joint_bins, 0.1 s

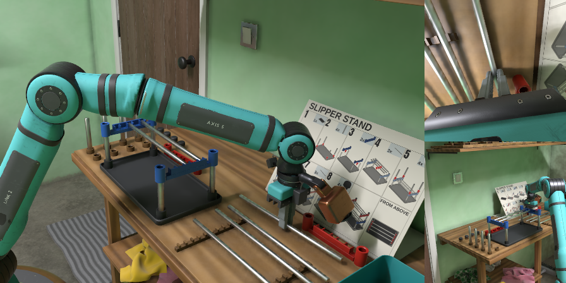R joints 15 23 83 0 74 50, 852 -212 32, 0 0 -100, 91 42 0, 11. Base. Camera 428 -1048 671, 23 88 -41, 97 -25 2

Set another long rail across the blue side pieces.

127 125 125 128 134 129 0 128 128 128
